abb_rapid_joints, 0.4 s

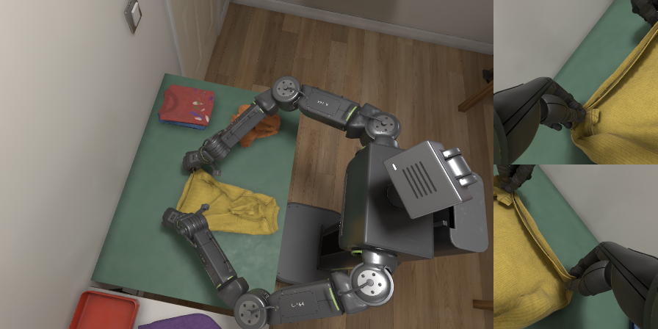R joints 77 27 -103 76 50 -41 55, 635 -91 44, 3 1 -100, 96 29 3, 0, tips 13 32 105, 18 43 106, 4 42 105, -11 38 103, -23 40 92. L joints 62 27 -76 74 43 -51 39, 644 103 44, 2 0 -100, -96 27 -2, 0, tips 12 -37 105, 19 -41 105, 2 -45 108, -11 -39 102, -23 -40 92. Torso joints 717. Base. Camera 423 269 1155, 1 -36 -93, -98 -20 7
T_ROB_R: MoveAbsJ [77.1,27.4,-103.0,76.2,49.7,-40.6,54.6], vmax, fine, tool0;
T_ROB_R: g_MoveTo 0.0;
T_ROB_R: Set_thumb [12.6,32.1,105.2];
T_ROB_R: Set_index [18.2,43.1,105.8];
T_ROB_R: Set_middle [3.9,42.0,105.2];
T_ROB_R: Set_ring [-10.9,38.3,102.6];
T_ROB_R: Set_little [-23.2,39.5,91.7];
T_ROB_L: MoveAbsJ [61.6,27.4,-76.2,73.8,42.7,-50.7,38.6], vmax, fine, tool0;
T_ROB_L: g_MoveTo 0.0;
T_ROB_L: Set_thumb [12.2,-37.4,105.2];
T_ROB_L: Set_index [19.0,-41.0,105.1];
T_ROB_L: Set_middle [2.1,-45.2,107.5];
T_ROB_L: Set_ring [-11.0,-38.6,101.7];
T_ROB_L: Set_little [-22.7,-39.9,92.1];
Set_torso [717.0];
Set_base [0.0,0.0,0.0];

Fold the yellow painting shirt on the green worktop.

T_ROB_R: MoveAbsJ [78.7,28.2,-103.7,74.2,53.3,-36.5,49.0], vmax, fine, tool0;
T_ROB_R: Set_thumb [14.7,53.4,96.6];
T_ROB_R: Set_index [16.3,29.5,100.6];
T_ROB_R: Set_middle [4.1,38.1,102.7];
T_ROB_R: Set_ring [-10.9,38.2,102.6];
T_ROB_R: Set_little [-23.1,39.5,91.7];
T_ROB_L: MoveAbsJ [62.6,28.5,-75.5,72.8,45.6,-47.7,33.5], vmax, fine, tool0;
T_ROB_L: Set_thumb [14.9,-58.8,95.8];
T_ROB_L: Set_index [16.2,-30.5,100.3];
T_ROB_L: Set_middle [3.8,-34.7,102.2];
T_ROB_L: Set_ring [-11.0,-38.5,101.7];
T_ROB_L: Set_little [-22.7,-39.8,92.1];
Set_base [0.2,0.0,0.0];
